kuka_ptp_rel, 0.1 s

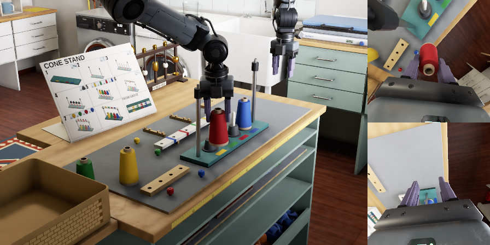R joints 62 76 -123 128 -39 -38 35, 182 -339 187, 0 0 -100, -100 0 0, 51. L joints 52 56 -118 133 -45 -52 -92, 131 201 192, -1 -8 -100, -87 -49 5, 46. Torso joints 712. Base. Camera -615 1397 742, 55 -75 -37, -81 -59 -1

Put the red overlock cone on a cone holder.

R: PTP_REL {A1 0.12, A2 0.10, A3 0.05, A4 0.29, A5 -0.27, A6 -0.06, A7 0.22}
L: PTP_REL {A1 1.06, A2 -5.86, A3 1.50, A4 -0.81, A5 -6.63, A6 1.29, A7 8.99}
L: GRIP(41.3)
SET_torso({t1 -1.7})
